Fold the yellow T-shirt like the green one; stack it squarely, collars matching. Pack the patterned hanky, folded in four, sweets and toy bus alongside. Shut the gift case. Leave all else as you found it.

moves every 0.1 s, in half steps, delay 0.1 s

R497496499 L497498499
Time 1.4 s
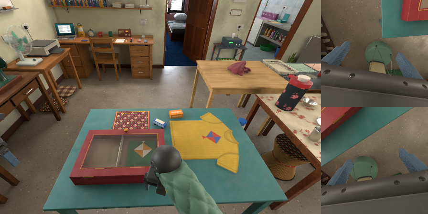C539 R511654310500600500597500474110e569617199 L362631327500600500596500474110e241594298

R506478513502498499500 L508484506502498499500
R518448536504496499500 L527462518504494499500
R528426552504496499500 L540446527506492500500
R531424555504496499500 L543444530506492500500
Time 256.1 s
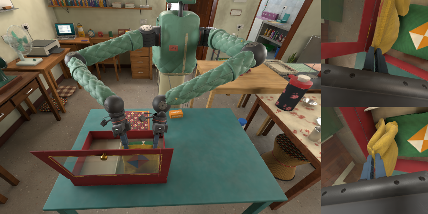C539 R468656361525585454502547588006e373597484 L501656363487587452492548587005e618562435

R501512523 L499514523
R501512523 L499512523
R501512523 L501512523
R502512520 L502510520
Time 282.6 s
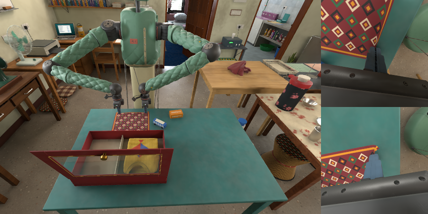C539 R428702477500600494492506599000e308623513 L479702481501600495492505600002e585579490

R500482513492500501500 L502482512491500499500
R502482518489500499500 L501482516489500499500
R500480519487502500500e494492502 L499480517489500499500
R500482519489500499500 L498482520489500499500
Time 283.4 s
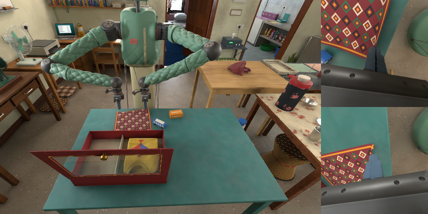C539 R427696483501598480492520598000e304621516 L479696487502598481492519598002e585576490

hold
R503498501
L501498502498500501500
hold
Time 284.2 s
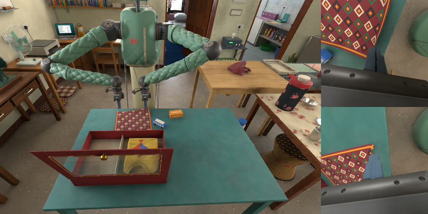C539 R427695483501598480492520598000e304621516 L479695487502598480492520598002e585576490

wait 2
R501496497503498501510
R500494494507496502516
R499494492511494501500
R500494494511494501512
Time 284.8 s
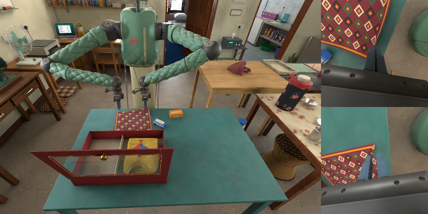C539 R427695482501599485490515598016e304620515 L479695487502598480492520598002e585576490

R500496494511494501500
R500496494511496503500
R501504496
R502510499503498501500
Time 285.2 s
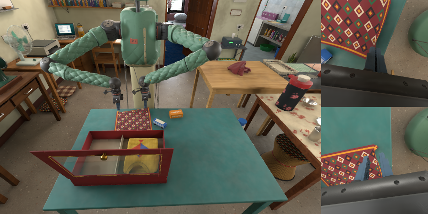C539 R426695480500600492487508599024e305619514 L479695487502598480492520598002e585576490

R501516502502498499500
R501516502502500499500
R501516502
R503516501503500501500
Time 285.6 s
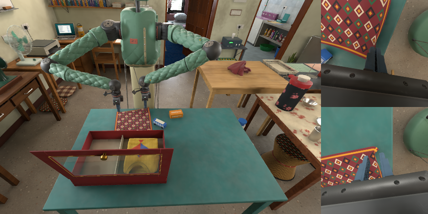C539 R426699480501600493486507599024e306621514 L479695487502598480492520598002e585576490

R503516501
R502514499
R500508500
R501500502
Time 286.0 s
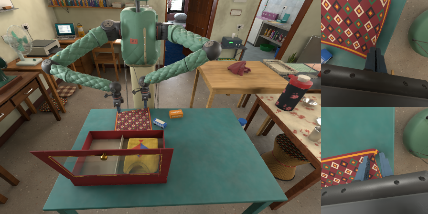C539 R426702480500600494486506599024e307622514 L479695487502598480492520598002e585576490

hold
hold
R503500501
R503502501500500500497
hold
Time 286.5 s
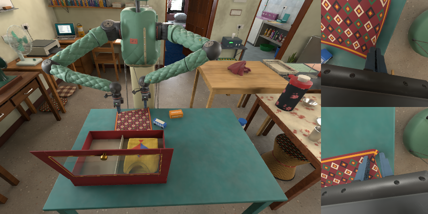C539 R426703480500600494486506599024e307623514 L479695487502598480492520598002e585576490

hold
R503498501500500500497
R502498499
hold
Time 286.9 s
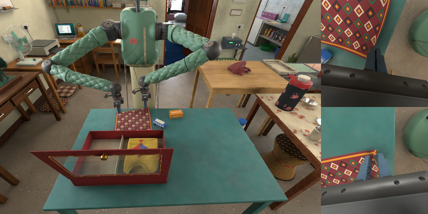C539 R426703480500600495486505599018e307623514 L479695487502598480492520598002e585576490

hold
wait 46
R501498502500500500496
hold
hold
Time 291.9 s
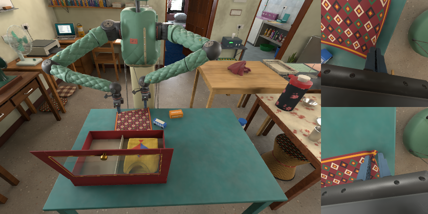C539 R426703480500600495486505599014e307623514 L479695487502598480492520598002e585576490

hold
R503498501500500500497
R502498499
hold
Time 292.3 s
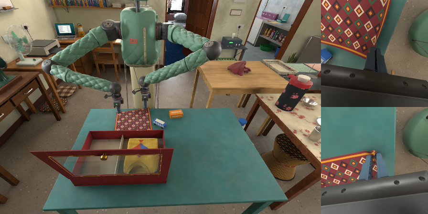C539 R426703480501600495486505599011e307623514 L479695487502598480492520598002e585576490

hold
R503498501498500501497
hold
R501498502500500500503
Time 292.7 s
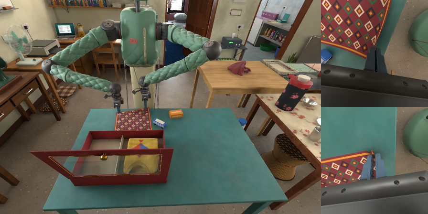C539 R426703479500600494486506599007e307623514 L479695487502598480492520598002e585576490

hold
R503498501500500500497
hold
hold
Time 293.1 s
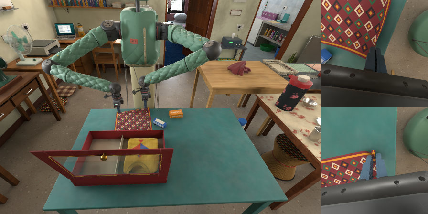C539 R426703479501600495486506599009e307623514 L479695487502598480492520598002e585576490

R501498502501500502505
hold
R500498500500500500500
hold
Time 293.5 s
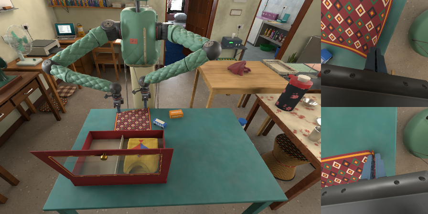C539 R426703479500600495486505599006e307623514 L479695487502598480492520598002e585576490

R501498502500500500497
R503498501
hold
hold
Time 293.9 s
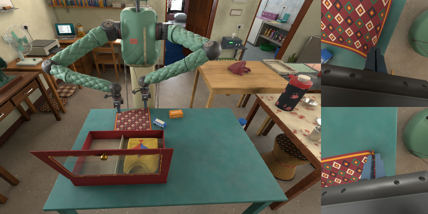C539 R426703479500600495486505599003e307623514 L479695487502598480492520598002e585576490

hold
hold
hold
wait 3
R500490506491502499500 L501498508498500501500
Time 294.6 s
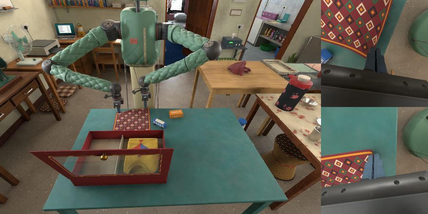C539 R426703479500600495486505599002e307623514 L479695487502598480492520598002e585576490

R500482513485504499500 L501500515496498499500
R499478517482506497500 L500500519496498499500
R499478517482506497500 L497500518496500499500
R499480517480504498500 L497500518496500499500
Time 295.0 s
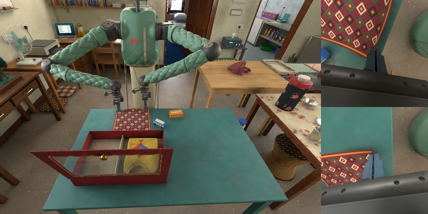C539 R426700481502599485489515598002e305623516 L478696489502597478492522597002e585577490

R499480517483504499500 L497500518496500499500
R499484523487504500500e493498504 L499498523496500499500
R499490530 L500496532496500499500
R500494534496500499500 L500494534
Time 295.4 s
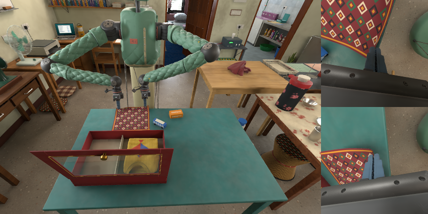C539 R425697485502597474492526596002e302622519 L478696493503597475492525596002e583579489

R500494534 L499494534496500501500
R499494534496500499500 L499494534e492504496
R499496534 L499496534496500499500
R499496534496500501500 L499494534
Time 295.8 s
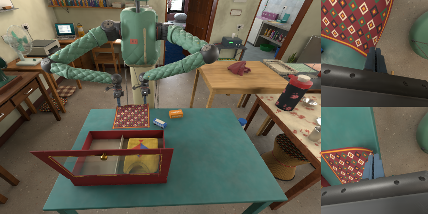C539 R425696493503596472492528596002e300623522 L477695501502596472492528596002e581581488

R499494530 L500494532497500499500
R502486514 L502484512
R505478496502500499500 L504476492503500501500
R504474486504500501500 L505470482504500501500
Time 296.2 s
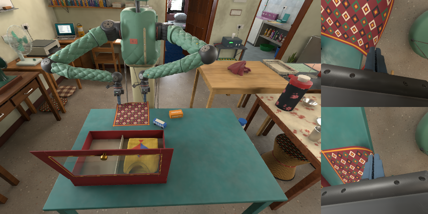C539 R425694495502596471492529595002e300623522 L477692504503596472492528596002e582581488

R503474484504500501500 L504470480504500501500
R503474482504500501500 L501470483504500501500
R501474483504500501500 L503472482504500501500
R503476482508500499500 L503474478506500500500
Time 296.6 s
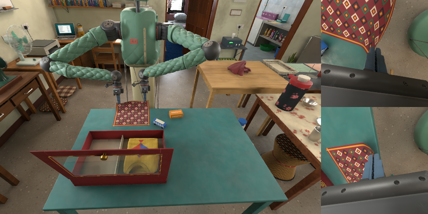C539 R425690492502597474492526596002e300621521 L477687500502597475492525596002e584576489

R504478480511500501500 L505476475509500501500e509468508
R505478477511500501500 L503476472511500503500e511468509
R503480476511500501500 L503476472513500502500
R503480478511500503500 L504476473513500500500
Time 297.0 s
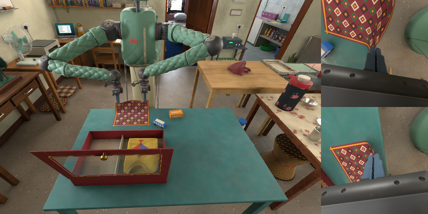C539 R425685487502598481492519598002e301618518 L478683494502598482492518598002e586569491

R503480476511500503500e513482477 L504478473511500501500
R505484475513500500500 L503484472513500500500
R504490473515500499500 L504488467515500501500
R504492473515500501500 L502492468515500501500
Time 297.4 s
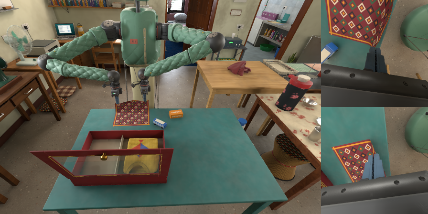C539 R426682481501600492492508599002e303614514 L478679487501600493492507599002e589565493

R504492473515500501500 L505492469515500501500
R504492473515500501500 L505492469515500501500
R502494474515500501500 L505494469515500501500
R504498473515500501500 L503498470515500501500
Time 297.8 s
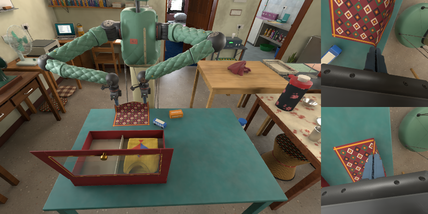C539 R426682476500600502492498600002e306614511 L479678481500600503492497600002e590565493

R504502473515500501500 L505504469515500501500e492516494
R504504473515500501500 L505506469515500501500e494516494
R502504474515500501500 L505506471515500501500e494522494
R504504473515500501500 L503506470515500501500e489526491
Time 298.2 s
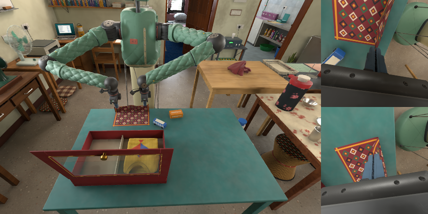C539 R427683469499599515492485599002e310614506 L480679473499599515492485598002e589567493

R505508475515500501500 L503510472515500501500
R503510478515500501500 L504510473515500501500
R502514480515500501500 L505516475515498501500
R502514480513500502500 L503520476513498502500
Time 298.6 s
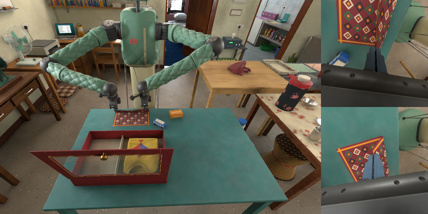C539 R427685464498597526492474596002e315615503 L480682467498596526492474596002e588572491

R504516480513500502500 L503520478513500502500
R505516482515500501500 L503518478513500502500
R503516482515498501500 L503520478515500501500
R503516482513500502500 L504520480513500500500e472534486
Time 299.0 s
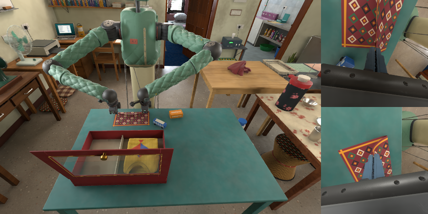C539 R428689460497594535492465593002e319617501 L480686462497594535492465593002e586577490

R504518486513500502500 L503524484513500500500e472534486
R503520489513500500500e532516481 L502524487513500500500e473538488
R501520489513500500500 L502524487513500502500e473540488
R501506491 L501508491509500501500e478522490
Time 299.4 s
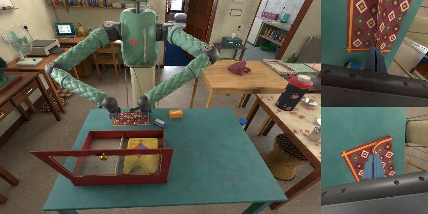C539 R428693456496589545493455589002e324620497 L481692458496589545492455589002e581583488

Le485522494
hold
hold
hold
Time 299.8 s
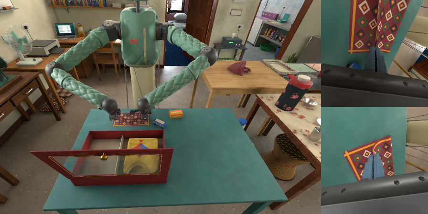C539 R428694456496589546493454589002e325620497 L481693458496589546492453588002e581585488

hold
L500500500
hold
hold
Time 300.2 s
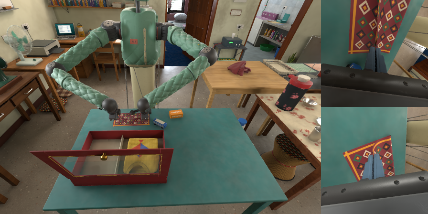C539 R428694456496589546493454589002e325620497 L481693457496588546492453588002e581585488

R501496502
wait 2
R503498501
R503500497503500501500 L501502497
R503506491506500500500 L503508491504500501500
